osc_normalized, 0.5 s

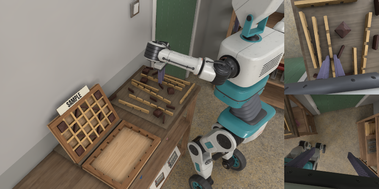R 297 -326 317, 0 0 -100, 0 -100 0, 128. L 469 192 30, 0 0 -100, -35 94 0, 16. Base. Camera -425 1073 1070, 57 -46 -68, -63 -78 0

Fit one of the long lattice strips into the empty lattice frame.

[0.000, 0.000, 0.000, 0.000, 0.000, 0.000, -1.00, -0.002, 0.000, -0.018, 0.000, 0.000, 0.000, 1.00, 0.000, 0.000, 0.000]
